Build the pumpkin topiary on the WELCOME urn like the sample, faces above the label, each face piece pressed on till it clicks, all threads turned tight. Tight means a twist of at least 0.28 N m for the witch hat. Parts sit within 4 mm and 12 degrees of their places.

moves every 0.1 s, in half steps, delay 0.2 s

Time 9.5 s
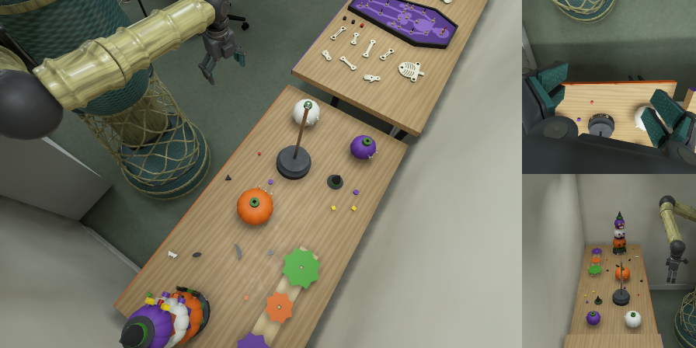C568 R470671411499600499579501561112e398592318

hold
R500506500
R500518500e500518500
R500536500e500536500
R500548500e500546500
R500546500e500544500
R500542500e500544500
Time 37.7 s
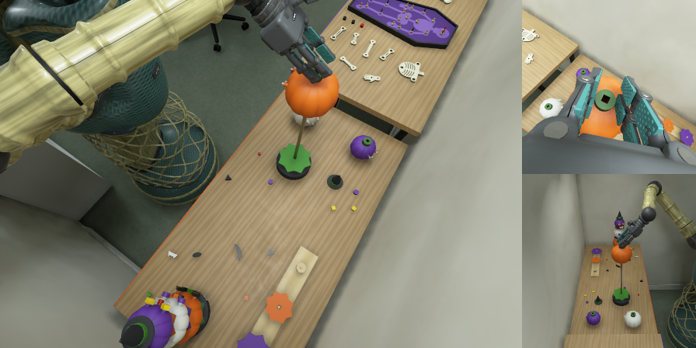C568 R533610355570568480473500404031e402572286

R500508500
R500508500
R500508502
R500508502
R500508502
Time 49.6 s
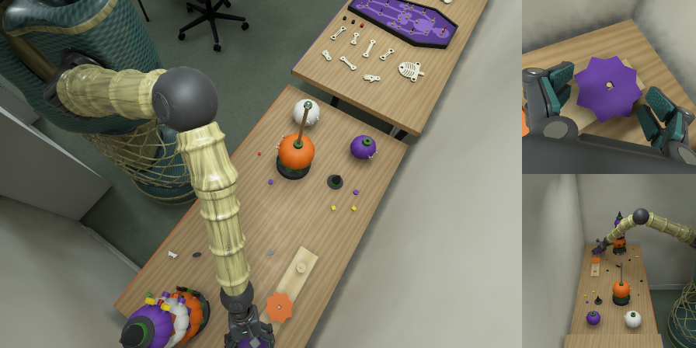C568 R491725202514574434402500480100e467597324

hold
hold
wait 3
R500486500
R501470502500498500500
R506440508500494500500
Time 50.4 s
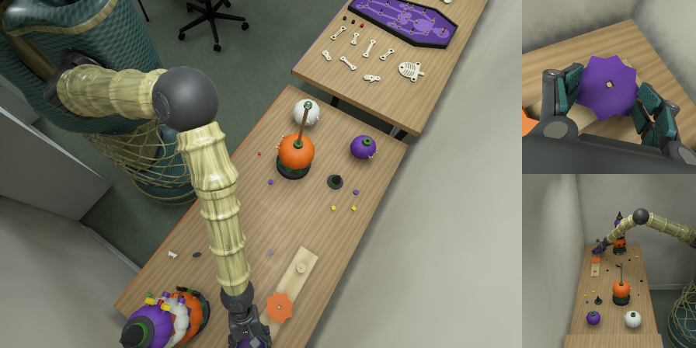C568 R492725203513574434402500480081e467597324

R517414516500490500500
R539406536500482500500
R560412558500472500500
R573424571500466500500
R579432574500464498500
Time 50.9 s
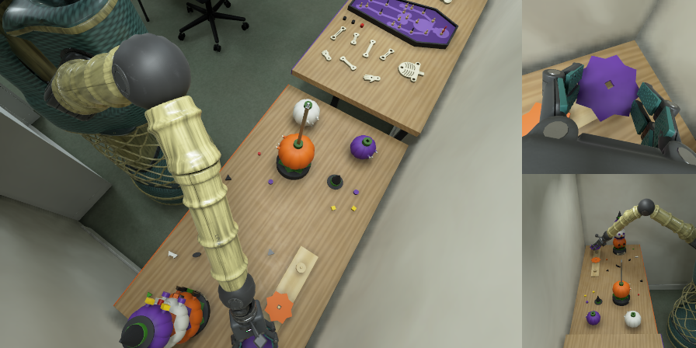C568 R496709206519574435404500472081e457582326

R580438579500462498500
R581444581500462498500
R583446584500462498500
R582448586500462498500
R578450587501462496500
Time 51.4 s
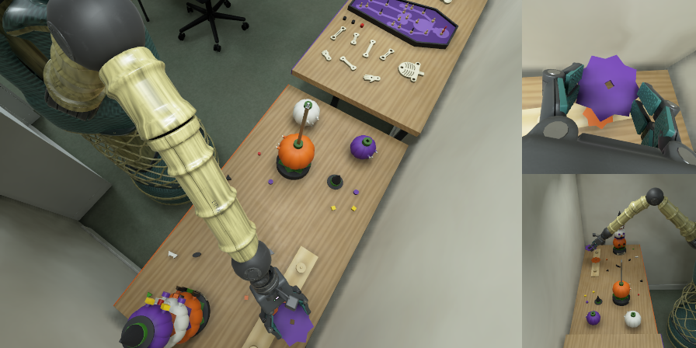C568 R519690229541573446420500440081e444566330

R575452588503460497500e424476441
R573452592502460499500e416488422
R571450599502458499500e413500409
R558450600500460500500e416510406
R547450602500460500500e419522402
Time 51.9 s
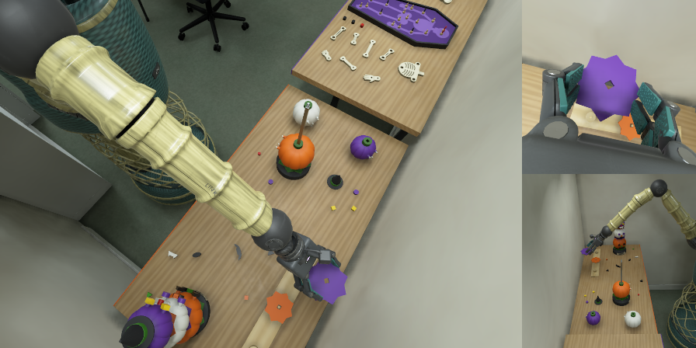C568 R539677252558573463446501416081e427558320

R532448604502460500500e422528407
R519446609502460500500e426532414
R506442612502462500500e433530428
R496442612501464502500e442526441
R485440612500468502500e445532439
